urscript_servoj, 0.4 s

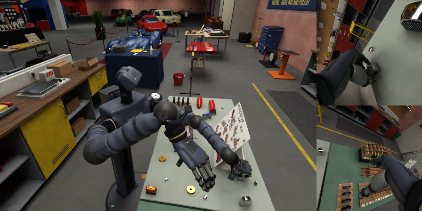R joints 117 31 -76 63 -102 93 -150, 647 -225 418, 0 0 -100, 100 0 0, 96, tips 15 -12 123, 21 106 124, 4 106 125, -13 107 122, -28 104 102. L joints 74 15 -72 52 28 -87 54, 721 232 22, -15 31 -94, -90 -44 0, 24, tips 15 -20 124, 15 -74 125, 6 -43 74, -10 -41 66, -21 -39 59. Torso joints 649. Base. Camera 821 -589 892, -57 65 -49, 76 65 -3
servoj([2.0347, 0.5431, -1.3251, 1.0947, -1.7785, 1.6319, -2.6150]) # right
rq_move(0) # right
set_thumb([0.015, -0.012, 0.123]) # right
set_index([0.021, 0.106, 0.124]) # right
set_middle([0.004, 0.106, 0.125]) # right
set_ring([-0.013, 0.107, 0.122]) # right
set_little([-0.028, 0.104, 0.102]) # right
servoj([1.2856, 0.2702, -1.2540, 0.9051, 0.4884, -1.5155, 0.9446]) # left
rq_move(191) # left
set_thumb([0.015, -0.020, 0.124]) # left
set_index([0.015, -0.074, 0.125]) # left
set_middle([0.006, -0.043, 0.074]) # left
set_ring([-0.010, -0.041, 0.066]) # left
set_little([-0.021, -0.039, 0.059]) # left
set_torso([0.649])
set_base([0.000, 0.000, 0.0000])

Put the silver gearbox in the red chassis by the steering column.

rq_move(222) # left
set_thumb([0.015, -0.028, 0.124]) # left
set_index([0.015, -0.068, 0.125]) # left
set_little([-0.021, -0.039, 0.060]) # left
set_base([0.000, 0.000, -0.0005])
